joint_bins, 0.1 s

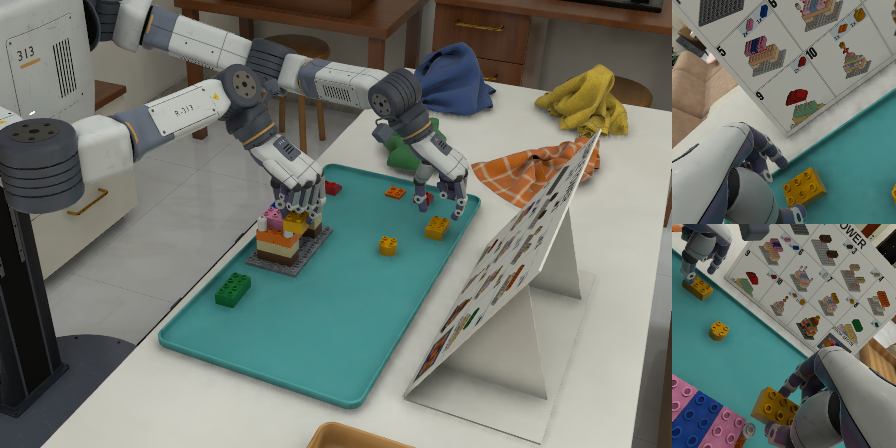R joints 90 20 -91 96 54 -81 79, 597 -4 122, 0 0 -100, 100 0 0, 15, tips 15 25 124, 16 66 125, 6 45 63, -10 42 56, -22 41 51. L joints 68 23 -54 56 44 -65 24, 770 217 53, -1 0 -100, -100 3 1, 27, tips 15 -18 124, 15 -76 125, 6 -44 74, -10 -40 66, -22 -39 60. Torso joints 599. Camera 1073 -1005 800, -32 78 -53, 92 39 2

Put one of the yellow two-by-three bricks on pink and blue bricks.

129 124 129 132 128 122 134 1 128 128 128 128 128 128 128 128 128 128 128 128 128 128 128 128 128 128 128 128 128 128 72 128 128 128 128 128 128 128 128 128 128 128 128 128 128 128 128
